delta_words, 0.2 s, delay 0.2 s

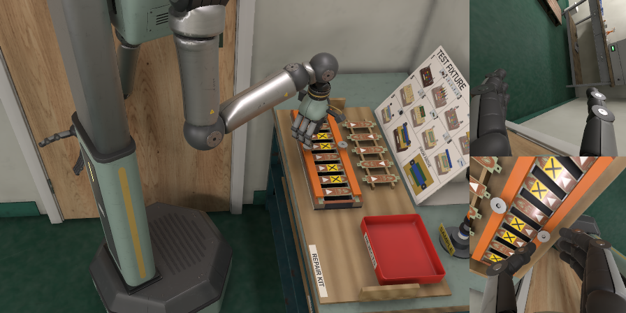R 248 942 1022, -1 100 -1, -68 -1 -73, 38, tips 0 -29 145, 23 27 146, 0 27 146, -23 27 146. L -564 1190 1151, -64 47 -61, -63 -77 7, 126, tips 0 76 145, 23 -74 147, 0 -74 147, -23 -74 147. Base. Camera 1845, 2 71 70, 100 -3 0

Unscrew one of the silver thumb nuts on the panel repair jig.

R right 3 down 22 away 10 cw 34 open 1t500499500i500500500m500500500r500500500 L right 0 B500500500
